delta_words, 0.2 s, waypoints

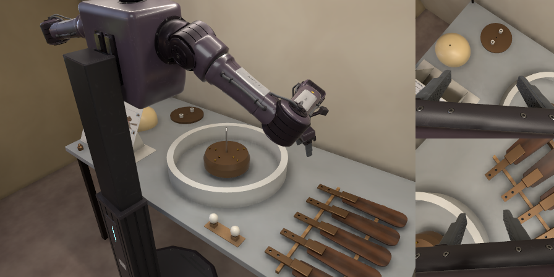R 335 688 1014, 25 95 20, 30 12 -95, 61. L -298 499 1491, 10 84 53, 99 -1 -17, 110. Base. Camera 944, -2 53 85, 100 4 0

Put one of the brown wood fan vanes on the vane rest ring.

R right 35 up 17 away 6 tipnear 4 cw 15 L right 0 tipaway 0 B500501501
